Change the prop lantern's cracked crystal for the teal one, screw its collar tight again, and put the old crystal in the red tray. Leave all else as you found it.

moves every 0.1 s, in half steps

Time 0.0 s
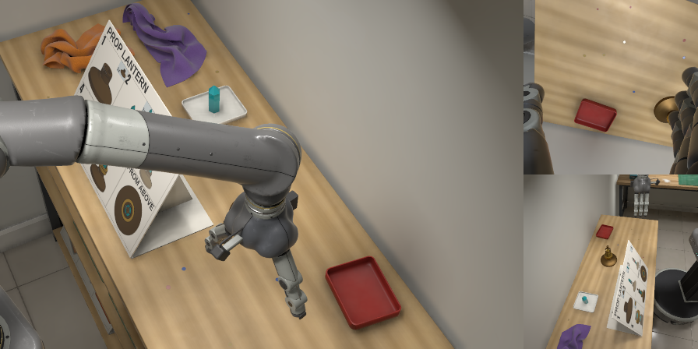C550 R512783437500600500434500575152t500408676i530590678m500590678r470590678e419686417

hold
Ri500503499r500503499
Ri500513494r500513494
Ri500520490r500520490
Ri500528483r500528483
Ri500522485r500522485
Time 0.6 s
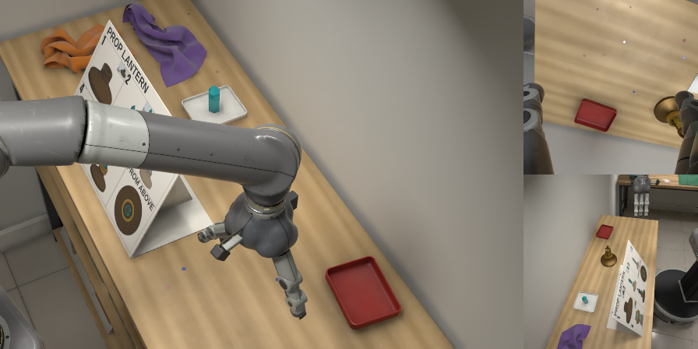C550 R512783437500600500434500575152t500407676i530615665m500590678r470615665e419686417

Ri500512491r500512491
Ri500506494r500506494
hold
Rt500501500m500499500
R500502514500516500500t500509500m500491500
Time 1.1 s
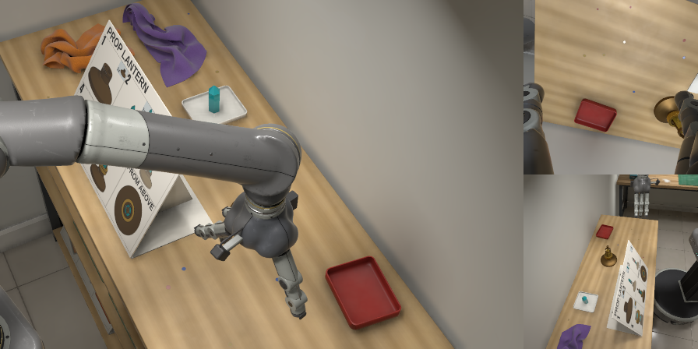C550 R512783437500600500436500577152t500408676i530619662m500589678r470619662e419686417

R500508535500544500500t500512500m500488500
R499512554500564500500t500511500m500489500
R498514561500574500500t500509499m500490499
R498514561500578500500t500508499m500489499
R498514564500580500500t500507500m500489500
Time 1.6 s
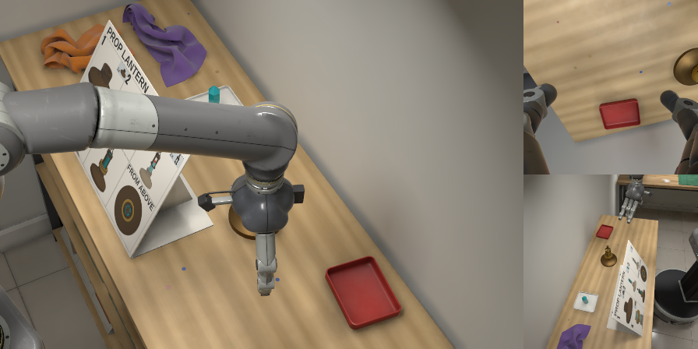C550 R512787452500600500496500600122t500424676i530619662m500570678r470619662e422687422

R498514567500580500500t500506500m500488500
R498514567501580499500t500507500m500488500
R499514565501580499500t500508500m500488500
R499514565500582500500t500508500m500488500
R498514567500582500500t500509500m500495500
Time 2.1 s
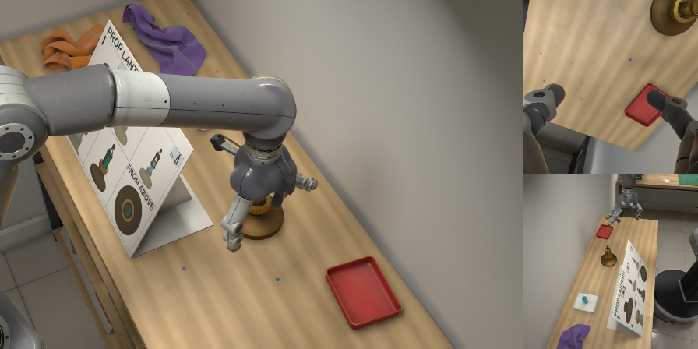C550 R511791471500600499568501573096t500434676i530619662m500552678r470619662e426690431

R498514569501584499500t500509500m500495500
R498514569501584499500t500510500m500496500
R498516569501586499500t500510500
R500516571501588499500t500510500m500498500
R498516572500588500500t500501500i500505496m500493500r500505496
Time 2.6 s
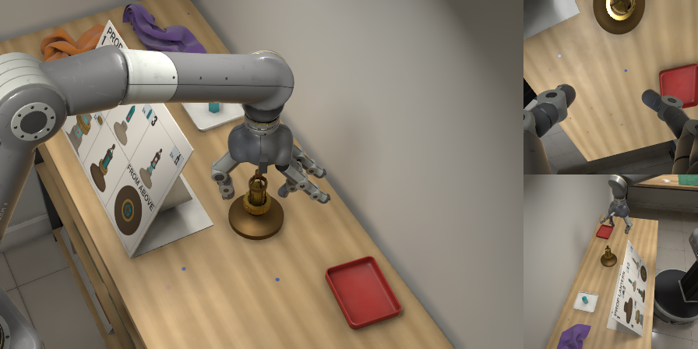C550 R511795490500600499600500498078t500447676i530619662m500548678r470619662e429695443

R498516572500588500500t500500499i500506495m500499500r500506495
R498516572501588499500t500503500m500496500
R498516572501590499500m500503500
R497516571501588499500r500501499
R498514564501578499500t500502500
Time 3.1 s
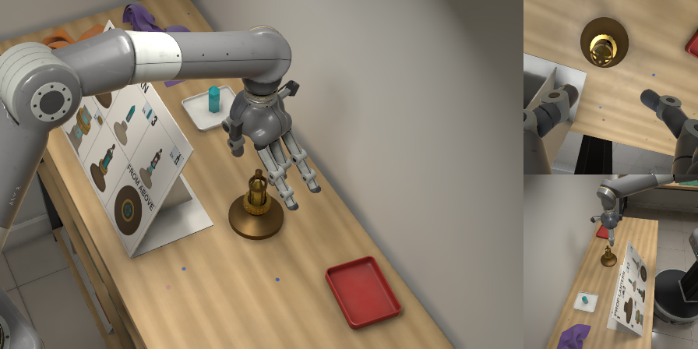C550 R510799510499600500565500424075t500449676i530625657m500547678r470624657e431703458

R499510551501562499500
R500506527500534500500
hold
hold
hold
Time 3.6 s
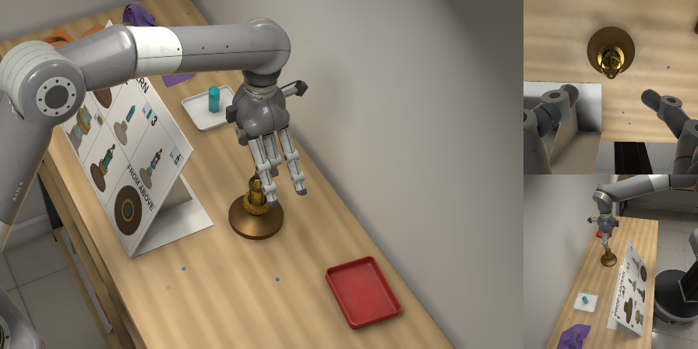C550 R510800515499600500547500412075t500450676i530625657m500548678r470625657e431707463

R504520501501528499500t500504500m500496500
R507542504501558499500t500505499i500499501m500492499r500499501
R507560504500580500500t500503500i500499500m500497500r500500499
R507568504500594500500t500507499i500499501m500491499r500499501
R504576501500598500500t500501500i500501499m500502500r500501499
